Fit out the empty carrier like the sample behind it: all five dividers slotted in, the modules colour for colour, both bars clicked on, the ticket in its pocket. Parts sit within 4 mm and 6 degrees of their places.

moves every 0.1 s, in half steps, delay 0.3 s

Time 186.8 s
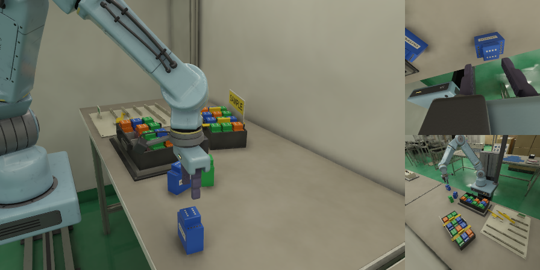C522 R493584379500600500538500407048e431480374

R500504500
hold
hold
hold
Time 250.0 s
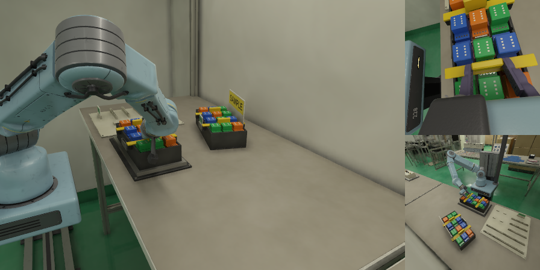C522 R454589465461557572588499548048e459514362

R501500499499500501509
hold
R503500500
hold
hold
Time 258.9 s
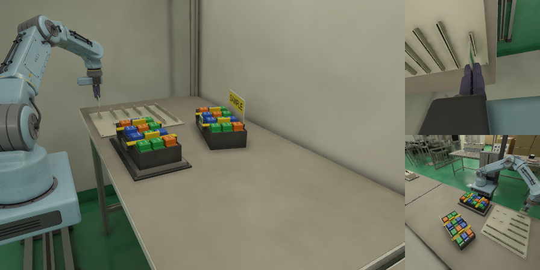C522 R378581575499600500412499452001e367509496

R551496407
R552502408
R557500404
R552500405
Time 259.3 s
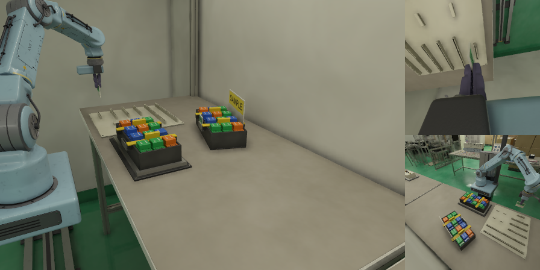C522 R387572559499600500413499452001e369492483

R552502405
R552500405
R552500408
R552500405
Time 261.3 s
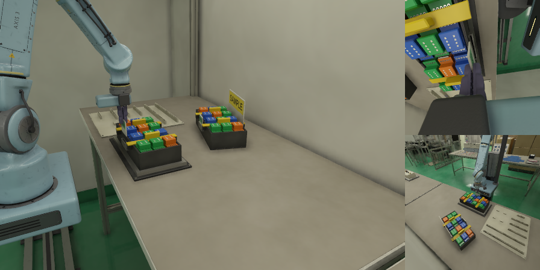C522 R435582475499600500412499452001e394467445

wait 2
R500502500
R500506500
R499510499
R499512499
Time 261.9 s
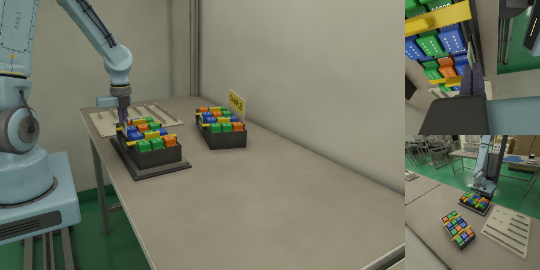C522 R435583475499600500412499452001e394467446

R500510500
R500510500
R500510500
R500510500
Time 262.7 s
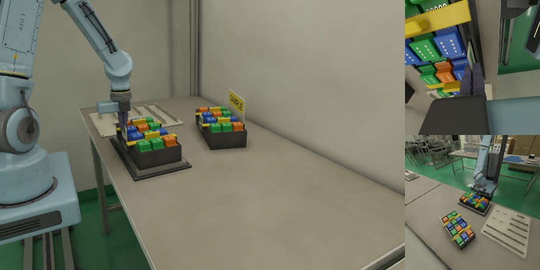C522 R435587475499600500412499452001e396469449

R499510499
R499510499
R500510500
R500508500
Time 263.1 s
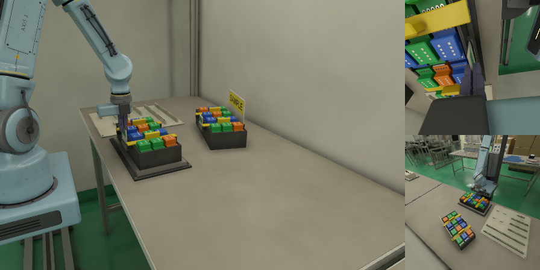C522 R435589475499600500412499452001e397470451

R500510500
R500510500
R499510501
R497508500
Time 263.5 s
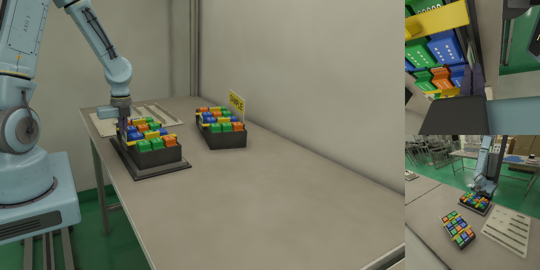C522 R435592474499600500412499452001e398471453

R499508499
R500500500
hold
hold
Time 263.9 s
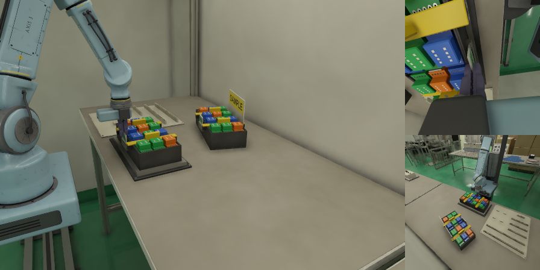C522 R434593475500600500412500452001e399471454

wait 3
R500500500500500500510
R500500500500500500506
hold
hold
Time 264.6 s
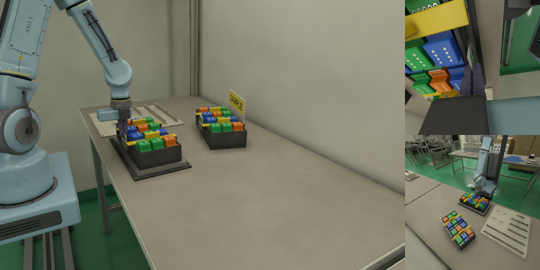C522 R434593475499600500412499452001e399472454

hold
hold
R501488499
R503474500
R501456501
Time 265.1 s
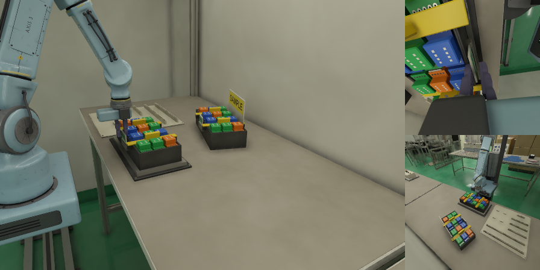C522 R434593475499600500412499452012e399472454

R500442500
R500426497
R501418499
R500422500500500500500
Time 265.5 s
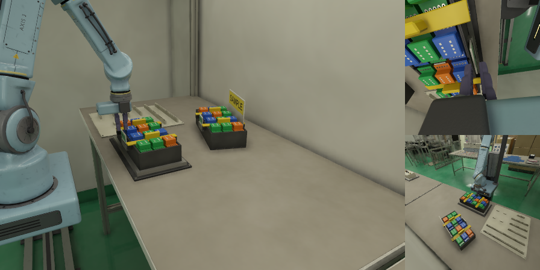C522 R435584475499600500412499452012e394468446

R500436500501500499540
R500452500501500499540
R500468500500500500540
R501480501500500500540
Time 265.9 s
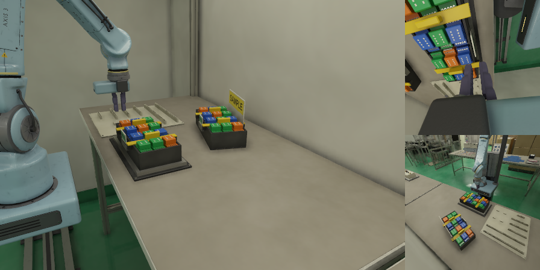C522 R435567474500600501412500452012e390463431

R500490500500500500540
R500496500500500500527
hold
hold
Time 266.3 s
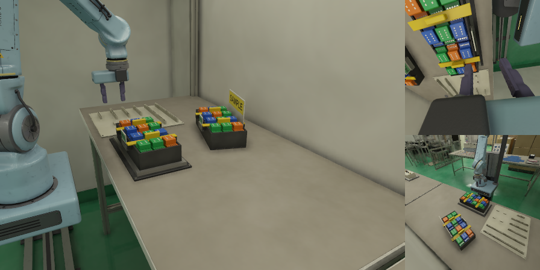C522 R435562474500600501412500452059e390462426

R500500500
hold
hold
hold
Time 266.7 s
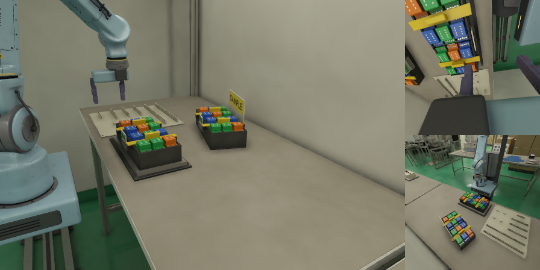C522 R435562474500600501412500452071e390462426

hold
hold
hold
hold
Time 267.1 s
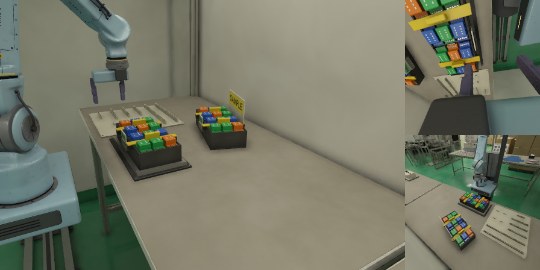C522 R435562474500600501412500452071e390462426

hold
hold
hold
hold
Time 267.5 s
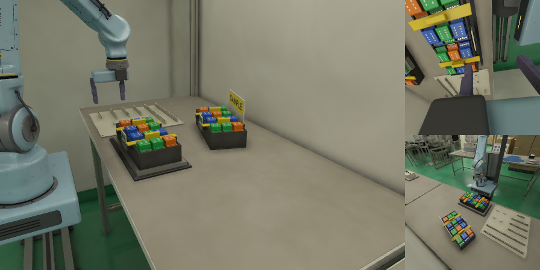C522 R435562474500600501412500452071e390462426

done
